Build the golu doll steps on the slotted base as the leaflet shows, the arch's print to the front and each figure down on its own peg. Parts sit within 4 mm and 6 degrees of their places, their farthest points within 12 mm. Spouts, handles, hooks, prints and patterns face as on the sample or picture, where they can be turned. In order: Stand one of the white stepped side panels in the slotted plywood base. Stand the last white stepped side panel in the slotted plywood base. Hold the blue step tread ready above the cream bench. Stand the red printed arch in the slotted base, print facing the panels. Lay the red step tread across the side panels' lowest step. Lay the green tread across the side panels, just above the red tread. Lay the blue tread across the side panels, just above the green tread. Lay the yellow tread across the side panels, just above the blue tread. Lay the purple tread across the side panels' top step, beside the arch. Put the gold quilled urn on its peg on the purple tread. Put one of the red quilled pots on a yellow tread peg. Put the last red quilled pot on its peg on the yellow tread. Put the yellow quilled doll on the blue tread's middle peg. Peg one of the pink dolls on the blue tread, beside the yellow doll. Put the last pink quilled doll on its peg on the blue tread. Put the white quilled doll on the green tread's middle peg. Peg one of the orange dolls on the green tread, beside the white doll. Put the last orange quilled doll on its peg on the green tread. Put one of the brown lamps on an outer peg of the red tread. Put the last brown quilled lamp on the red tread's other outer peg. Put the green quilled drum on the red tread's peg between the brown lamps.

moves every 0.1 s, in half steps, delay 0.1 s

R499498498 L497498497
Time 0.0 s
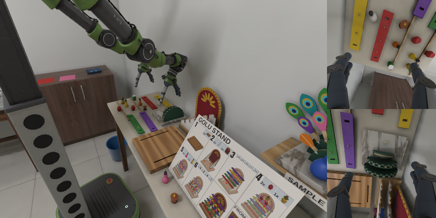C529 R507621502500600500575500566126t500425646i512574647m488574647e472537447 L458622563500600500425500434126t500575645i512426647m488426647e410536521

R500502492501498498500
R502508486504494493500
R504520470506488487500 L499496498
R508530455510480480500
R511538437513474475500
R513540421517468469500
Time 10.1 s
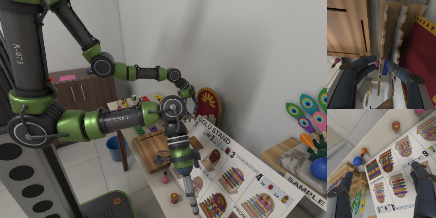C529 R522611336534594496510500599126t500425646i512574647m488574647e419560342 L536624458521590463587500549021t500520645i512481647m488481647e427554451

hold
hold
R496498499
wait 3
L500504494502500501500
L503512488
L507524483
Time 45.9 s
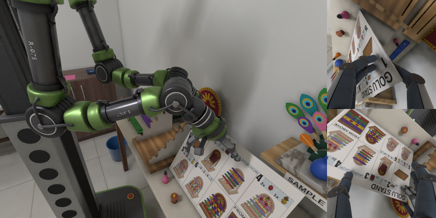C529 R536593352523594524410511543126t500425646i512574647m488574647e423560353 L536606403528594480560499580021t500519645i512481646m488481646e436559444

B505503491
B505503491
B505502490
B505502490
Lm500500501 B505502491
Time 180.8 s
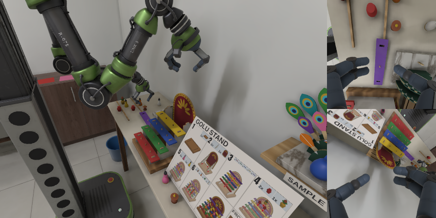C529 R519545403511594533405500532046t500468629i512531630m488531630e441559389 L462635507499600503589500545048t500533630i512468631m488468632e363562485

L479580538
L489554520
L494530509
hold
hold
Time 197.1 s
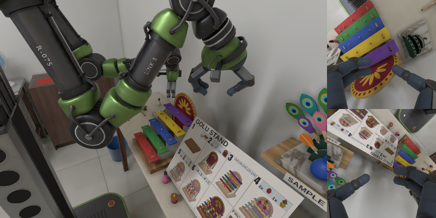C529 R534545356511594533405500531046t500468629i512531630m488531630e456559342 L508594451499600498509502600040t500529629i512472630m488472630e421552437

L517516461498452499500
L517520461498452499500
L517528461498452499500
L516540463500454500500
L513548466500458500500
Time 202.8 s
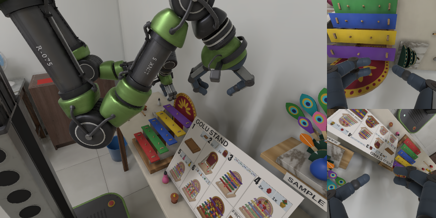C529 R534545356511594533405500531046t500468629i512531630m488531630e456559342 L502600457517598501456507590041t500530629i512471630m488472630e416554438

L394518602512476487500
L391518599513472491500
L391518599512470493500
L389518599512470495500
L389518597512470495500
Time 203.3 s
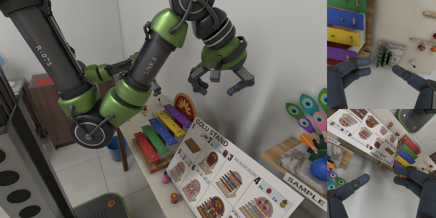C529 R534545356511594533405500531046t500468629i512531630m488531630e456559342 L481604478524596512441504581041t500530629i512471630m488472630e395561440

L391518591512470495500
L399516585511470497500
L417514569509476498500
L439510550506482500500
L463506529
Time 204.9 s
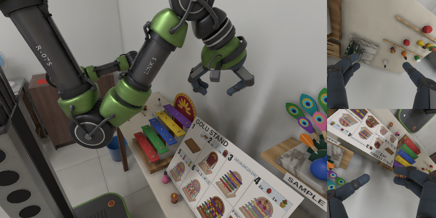C529 R534545356511594533405500531046t500468629i512531630m488531630e456559342 L458608499522594526424500565108t500563646i512437647m488437647e380562438

hold
Li500499500m500499500
L496500501t500496500i500504500m500504500
L489502511500496500500t500488500i500512500m500512500
L477504525498490499500t500488500
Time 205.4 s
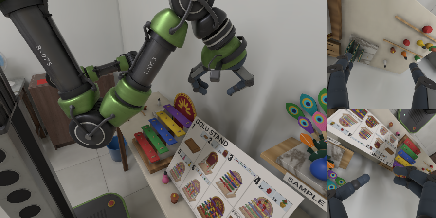C529 R534545356511594533405500531046t500468629i512531630m488531630e456559342 L458608499522594526424500565125t500572646i512429647m488429647e380562438

L458510547498482499500t500489499i500510499m500510499
L443514567498474501500t500489500i500510500m500511500
L427518586498468501500t500488500i500511500m500511500
L420520597497464503500t500488500i500512500m500512500
L415524601495462503500t500488500i500511500m500511500
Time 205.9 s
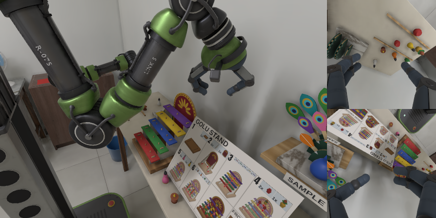C529 R534545356511594533405500531046t500468629i512531630m488531630e456559342 L448610511517595527415500553087t500552646i512448647m488448647e381562439

L415526601495460503500t500488500i500511500m500512500
L413530601496460501500t500488500i500512500m500512500
L415534601498460501500t500489500i500512500m500512500
L415540599498462501500t500495500i500506500m500505500
L418546598497464503500t500496500i500505500m500505500
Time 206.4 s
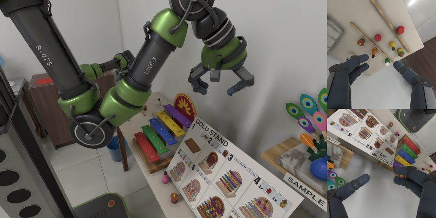C529 R534545356511594533405500531046t500468629i512531630m488531630e456559342 L431616531509596527404501528052t500534646i512465647m488465647e385562445

L421558593498464501500i500502500m500502500
L427570586498466501500t500493499i500505499m500505499
L440582569498472501500t500498500i500502500m500502500
L455588552498480501500t500501500
L471580532498488499500
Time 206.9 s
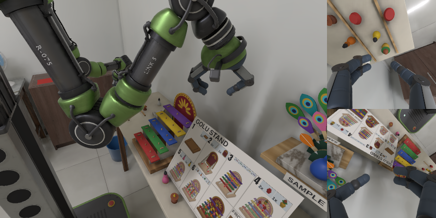C529 R534545356511594533405500531046t500468629i512531630m488531630e456559342 L417630549502597526400500505043t500529645i512469647m488469647e391559459

L486562515
L493536504
L498516499
hold
hold
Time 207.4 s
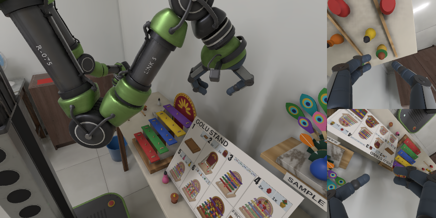C529 R534545356511594533405500531046t500468629i512531630m488531630e456559342 L414640552501597525400501501045t500531645i512469647m488469647e393556466

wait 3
L501498498
hold
hold
L498510501502500501500
L497522505
L497542505501498502500
L499556504
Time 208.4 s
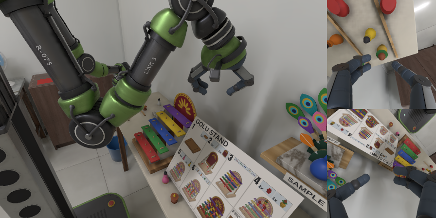C529 R534545356511594533405500531046t500468629i512531630m488531630e456559342 L414642553501597526400500501045t500531645i512469647m488469647e394556467

L499562502
L498560499
L499548498
L499534498
hold
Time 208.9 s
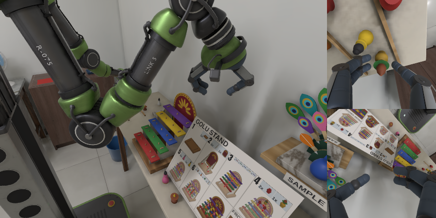C529 R534545356511594533405500531046t500468629i512531630m488531630e456559342 L414654553499597526400499501045t500531645i512469647m488469647e398552475

L499506498
hold
hold
Lt500495500i500505500m500505500
hold
Lt500495500i500505500m500505500
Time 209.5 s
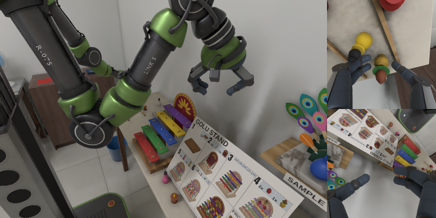C529 R534545356511594533405500531046t500468629i512531630m488531630e456559342 L414656553500597526400499501043t500530645i512470647m488470647e399551477

Lt500495500i500505500m500505500
Lt500495500i500505500m500505500
Lt500495500i500505500m500505500
Lt500495500i500505500m500505500
Lt500498500i500506500m500505500
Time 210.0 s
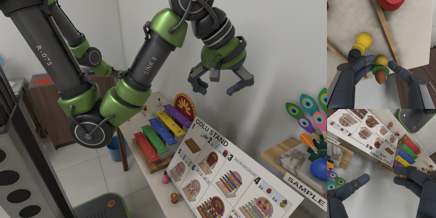C529 R534545356511594533405500531046t500468629i512531630m488531630e456559342 L414656553500597526400499501027t500522645i512478647m488478647e399551477

Li500502499m500501499
Lt500494498i500504498m500503498
Lt500490497i500506498m500506498
Lt500488496i500508498m500508498
L498492499i500508497
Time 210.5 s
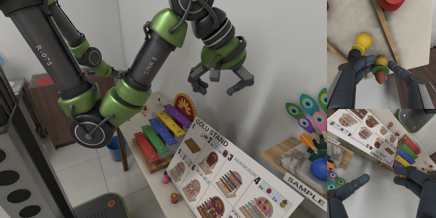C529 R534545356511594533405500531046t500468629i512531630m488531630e456559342 L414656553500597526400499501023t500521645i512479647m488480646e399551477

L498482499i500509497m500509497
L501462498
L502440494501502498500
L513420483501506498500
L528406464500512500500
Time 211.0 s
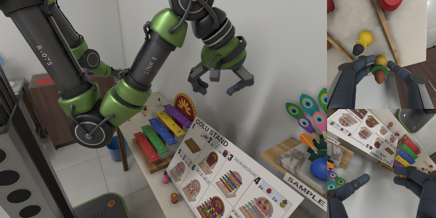C529 R534545356511594533405500531046t500468629i512531630m488531630e456559342 L414651553500597526400499501022t500520645i512479646m488480646e397553473

L549402443500520500500
L564406424500526500500
L573412412500530500500
L581420406500534500500
L584426402500536500500
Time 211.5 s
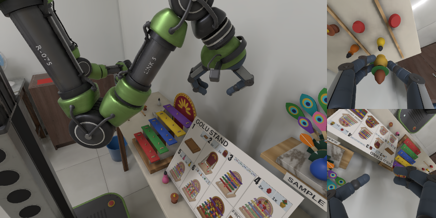C529 R534545356511594533405500531046t500468629i512531630m488531630e456559342 L424633542503596526401500514022t500520645i512479646m488480646e391559456

L587432399500536500500
L587436399500536500500
L588440397498536499500
L590444398498536499500
L588446395498536499500
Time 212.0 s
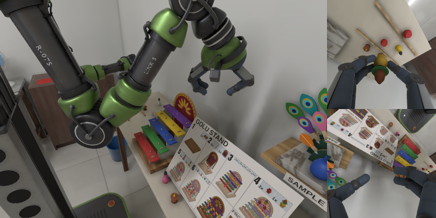C529 R534545356511594533405500531046t500468629i512531630m488531630e456559342 L442619522509596525407499538022t500520645i512479646m488480646e387561445

L590448396501538498500
L590450396501538498500
L590452396499538498500
L590452396498538499500
L593454394498538499500
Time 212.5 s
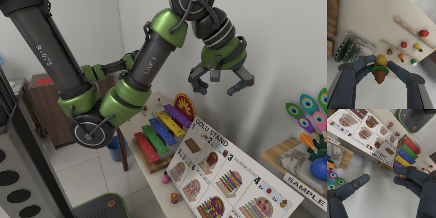C529 R534545356511594533405500531046t500468629i512531630m488531630e456559342 L460608501516596522420499561022t500520645i512479646m488480646e387562442

L593456394498538499500
L593460394498538499500
L591462392498538499500
L593464392498538499500
L593468392498538499500
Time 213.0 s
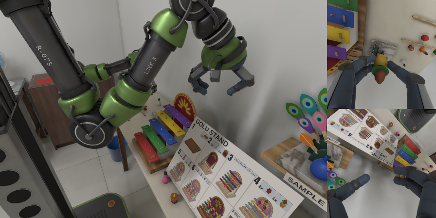C529 R534545356511594533405500531046t500468629i512531630m488531630e456559342 L479600480520597517439499579022t500520645i512479646m488480646e395561440

L593472392498538499500
L594476390500538500500
L595482391500538500500
L595490391498538499500
L588508397498536499500
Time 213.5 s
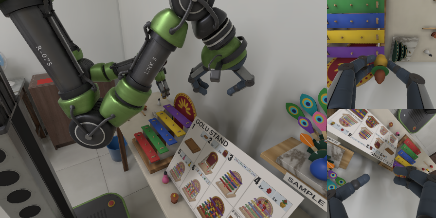C529 R534545356511594533405500531046t500468629i512531630m488531630e456559342 L499594457523597511462499593022t500520645i512479646m488480646e408557437

L576528409499532498500
L556544430499524498500
L534550457499516498500
L516542479
L504526493
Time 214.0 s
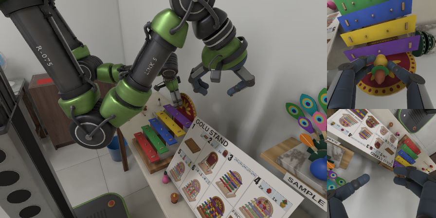C529 R534545356511594533405500531046t500468629i512531630m488531630e456559342 L514600440525597505482499598022t500520645i512479646m488480646e418553432

hold
hold
L498500501500500500500
hold
L498498501
hold
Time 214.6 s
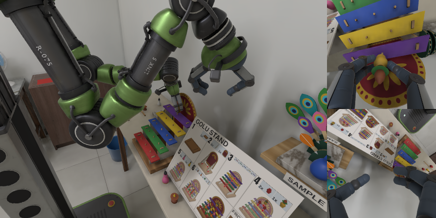C529 R534545356511594533405500531046t500468629i512531630m488531630e456559342 L515604439525597505483500599022t500520645i512479646m488480646e418553431

hold
L495498503
hold
L495498503
hold
L496498501
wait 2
L496506501
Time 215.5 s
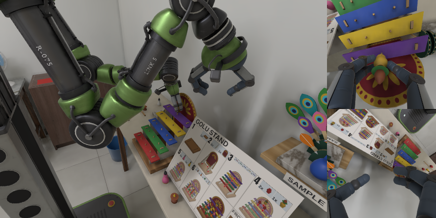C529 R534545356511594533405500531046t500468629i512531630m488531630e456559342 L515603439525597505483500599022t500520645i512479646m488480646e418553432

L495512503
L493518502
L496518501
L496518501
L498516501
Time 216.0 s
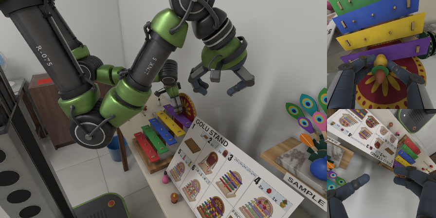C529 R534545356511594533405500531046t500468629i512531630m488531630e456559342 L514606439525597505483500599022t500520645i512479646m488480646e417554432

L498510501
hold
hold
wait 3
L496502499
hold
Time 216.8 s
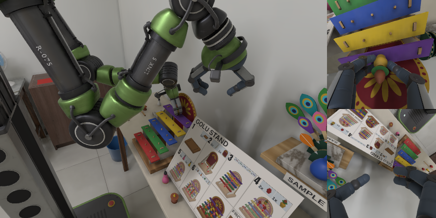C529 R534545356511594533405500531046t500468629i512531630m488531630e456559342 L514608439525597505483500599022t500520645i512480646m488480646e417554432

hold
hold
Lt500495498i500504499m500504499
Lt500501500i500501500m500501500
Lt500501500i500498500m500498500
Lt500502500i500497500m500497500
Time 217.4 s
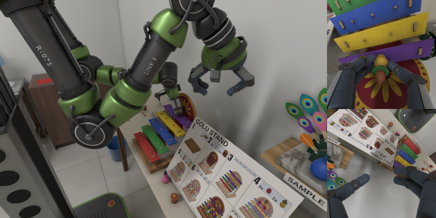C529 R534545356511594533405500531046t500468629i512531630m488531630e456559342 L514608439525597505483500599024t500522645i512479646m488480646e417554432

Lt500503500i500496500m500496500
Lt500507500i500494500m500494500
L498498501
hold
hold
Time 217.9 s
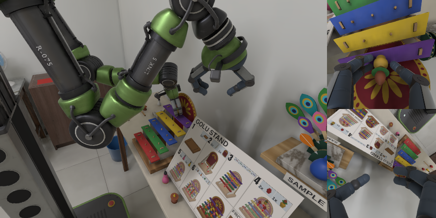C529 R534545356511594533405500531046t500468629i512531630m488531630e456559342 L514609439525597505483500599038t500528645i512473646m488473646e417554432

Lm500499500
L498490501
L498474501
L498454501
L498438499
L496426501t500502500i500498500m500497500
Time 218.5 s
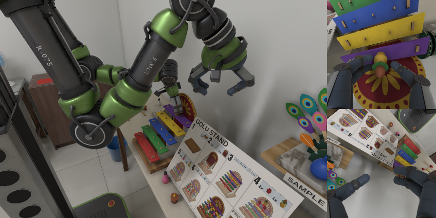C529 R534545356511594533405500531046t500468629i512531630m488531630e456559342 L514604439525597505483500599040t500529645i512472647m488472646e417554432

L493420504
L476426519500498500500t500502500i500498500
L455440538500496500500
L429462557501494498500
L408484575501492498500
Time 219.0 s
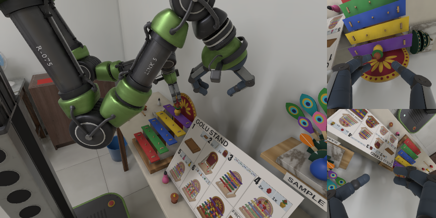C529 R534545356511594533405500531046t500468629i512531630m488531630e456559342 L511590443526597505482500598044t500531645i512470647m488470647e416554432

L394502586501490498500
L389516588501490498500
L389526588501490498500
L391532589501488498500
L392536587503488497500
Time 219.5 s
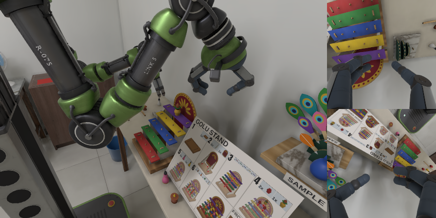C529 R534545356511594533405500531046t500468629i512531630m488531630e456559342 L490592460527596506476500597044t500531645i512470647m488469647e398560437

L394540587503488497500
L394544586503490497500
L394546586501490498500
L394548586501490498500
L394550586502490499500
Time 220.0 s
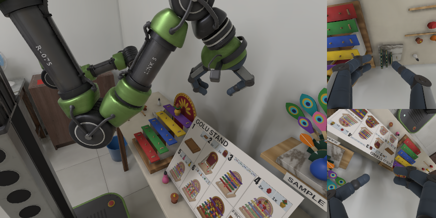C529 R534545356511594533405500531046t500468629i512531630m488531630e456559342 L469600478528596509469500595044t500532645i512470647m488469647e377562437

L395552584502490499500
L395554582502490499500
L397556582502490499500
L398558580503490497500
L400562581503490497500
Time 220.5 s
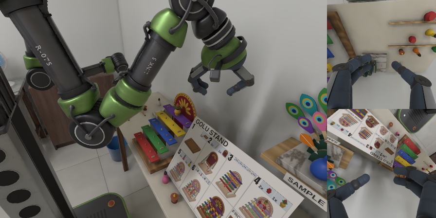C529 R534545356511594533405500531046t500468629i512531630m488531630e456559342 L448611495529595511462500593044t500532645i512470647m488469647e365561430

L400564579503490497500
L402566579502490499500
L402570579502490499500
L405574578502490499500
L408580575502490499500
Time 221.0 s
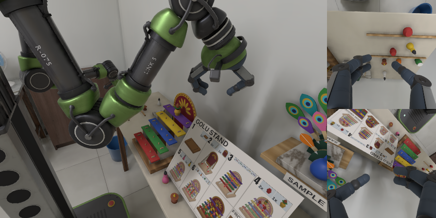C529 R534545356511594533405500531046t500468629i512531630m488531630e456559342 L429625511530594514456501590044t500532645i512470647m488469647e365560422

L415586568502492499500
L426592559502492499500
L444586547
L463574529502496501500
L481550516
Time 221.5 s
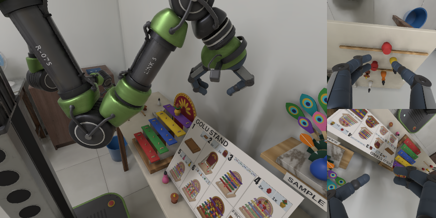C529 R534545356511594533405500531046t500468629i512531630m488531630e456559342 L414642524531594516452501588044t500532645i512470647m488469647e372561424

L491528504
hold
L498502499
hold
hold
hold
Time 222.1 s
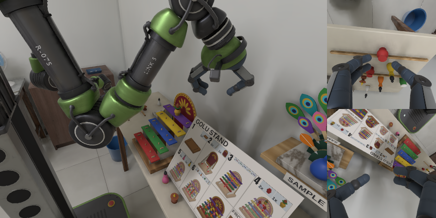C529 R534545356511594533405500531046t500468629i512531630m488531630e456559342 L412647525530594517451500587044t500532645i512470647m488469647e374561427

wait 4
L501508502
L505520505500498500500
L504534507
L503542505
L499542502
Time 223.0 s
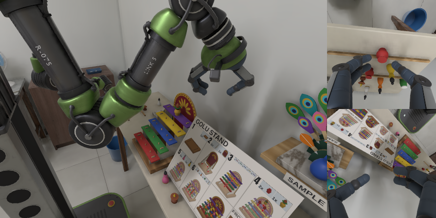C529 R534545356511594533405500531046t500468629i512531630m488531630e456559342 L413650526530594517451500587044t500532645i512470647m488469647e375562429

L500534500
L498522499
hold
hold
hold
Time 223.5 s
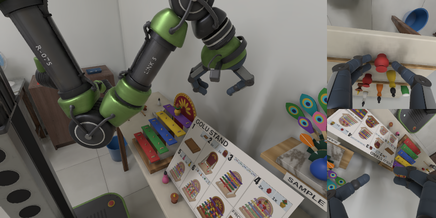C529 R534545356511594533405500531046t500468629i512531630m488531630e456559342 L413657526530594517450500587044t500532645i512470647m488469647e376562432

hold
Lt500495500i500505500m500505500
hold
Lt500495500i500505500m500505500
Lt500495500i500505500m500505500
Lt500495500i500505500m500505500
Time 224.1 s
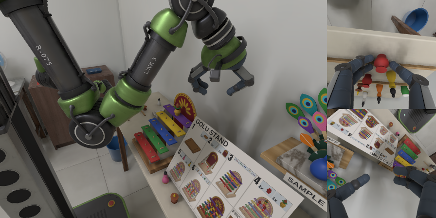C529 R534545356511594533405500531046t500468629i512531630m488531630e456559342 L413657526530594517450500587034t500526645i512475646m488474646e376562432

Lt500495500i500505500m500505500
Lt500495500i500505500m500505500
Lt500501500i500500499m500505500
Lt500501500i500500499m500505500
Lt500496499i500503499m500501499
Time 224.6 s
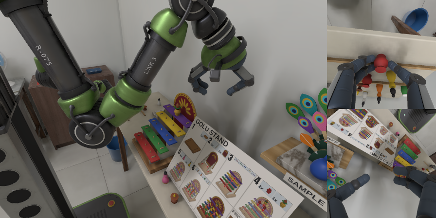C529 R534545356511594533405500531046t500468629i512531630m488531630e456559342 L413657526530594517450500587026t500523646i512478646m488481647e376562432

Lt500490498i500506499m500502499
Lt500491498
L498490499i500507499m500505499
L498474499t500493497i500507498m500506498
L501448496
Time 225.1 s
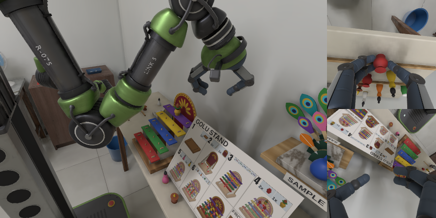C529 R534545356511594533405500531046t500468629i512531630m488531630e456559342 L413656526530594517450500587023t500521645i512479647m488481647e376562432

L506424491i500507498
L521406477500502500500t500493498
L542396458500504500500
L563398436498506499500t500492498i500508498
L578404424499508498500t500490497m500507498
